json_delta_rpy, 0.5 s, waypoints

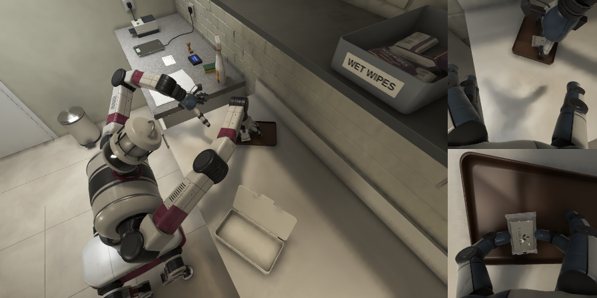R 771 87 9, 17 6 -98, 91 -39 13, 36, tips 0 -27 129, 23 78 145, 0 27 131, -23 79 145. L 627 211 139, 61 -22 -76, -34 -94 0, 126, tips 0 88 139, 23 -101 130, 0 -86 141, -23 -86 140. Camera 382 -548 864, 23 56 -79, 89 -46 -7

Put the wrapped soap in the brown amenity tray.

{"right": {"position": {"x": 0.9, "y": 0.3, "z": 0.8}, "rotation": {"roll": 0.1, "pitch": 0.1, "yaw": 0.1}, "grip": 0.34, "thumb": {"thumb_x": 0.0, "thumb_y": -4.0, "thumb_z": 0.4}, "index": {"index_x": 0.0, "index_y": 0.8, "index_z": 0.0}, "middle": {"middle_x": 0.0, "middle_y": 3.8, "middle_z": 0.1}}, "left": {"position": {"x": 0.3, "y": 0.0, "z": -0.1}, "thumb": {"thumb_x": 0.0, "thumb_y": 0.7, "thumb_z": -0.7}, "index": {"index_x": 0.0, "index_y": 0.6, "index_z": 0.5}, "middle": {"middle_x": 0.0, "middle_y": -0.3, "middle_z": -0.2}, "ring": {"ring_x": 0.0, "ring_y": 0.1, "ring_z": 0.4}}}
